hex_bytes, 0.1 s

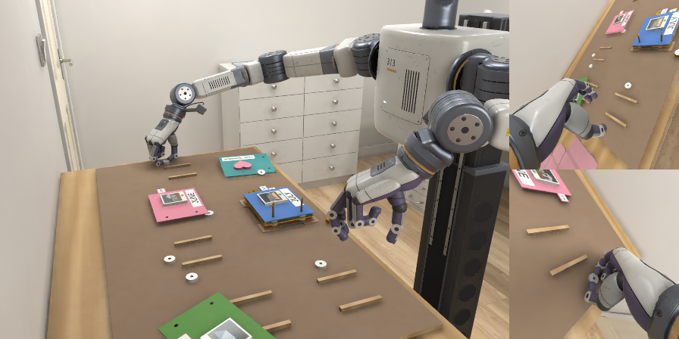R -283 514 1280, 0 100 -1, -64 -1 -76, 8, tips 18 30 106, 18 61 108, 6 44 69, -9 40 61, -20 39 55. L 174 371 622, 0 100 0, 97 0 -25, 58, tips 15 -10 124, 23 -83 125, 6 -83 125, -10 -40 66, -21 -39 60. Base. Camera 518, -1 39 92, 100 2 0

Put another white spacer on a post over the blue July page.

800800800800800800FFF8008008008008008008008017E87FA7FF7F0800800800800800800800800800651800800800800800800800800800800800800800800800800800800
